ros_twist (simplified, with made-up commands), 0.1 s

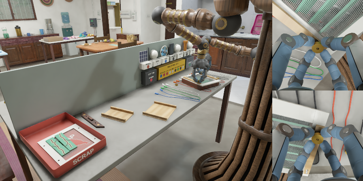R 644 -187 880, 0 0 -100, -45 -89 0, 26, tips 0 -24 178, 23 0 178, 0 21 178, -22 -1 178. L 484 -3 881, 0 0 -100, 4 -100 0, 26, tips 0 24 178, 24 1 179, 1 -21 178, -21 1 178. Base. Camera -589 1009 1397, 85 -36 -39, -40 -91 -3

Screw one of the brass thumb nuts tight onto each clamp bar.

right_twist: {linear: {x: 0.000, y: 0.000, z: 0.000}, angular: {x: 0.00, y: 0.00, z: 1.39}}
right_gripper: {position: 0.033}
right_thumb: {thumb_x: 0.000, thumb_y: 0.000, thumb_z: 0.000}
right_index: {index_x: 0.020, index_y: 0.000, index_z: -0.001}
right_middle: {middle_x: 0.000, middle_y: 0.025, middle_z: 0.000}
right_ring: {ring_x: -0.020, ring_y: 0.000, ring_z: 0.000}
left_twist: {linear: {x: 0.003, y: -0.001, z: 0.004}, angular: {x: 0.00, y: 0.00, z: 1.39}}
left_gripper: {position: 0.035}
left_thumb: {thumb_x: 0.000, thumb_y: 0.000, thumb_z: 0.000}
left_index: {index_x: 0.017, index_y: 0.000, index_z: 0.000}
left_middle: {middle_x: 0.000, middle_y: -0.030, middle_z: 0.000}
left_ring: {ring_x: -0.031, ring_y: 0.000, ring_z: 0.000}
cmd_vel: {linear: {x: 0.000, y: 0.000}, angular: {z: 0.00}}
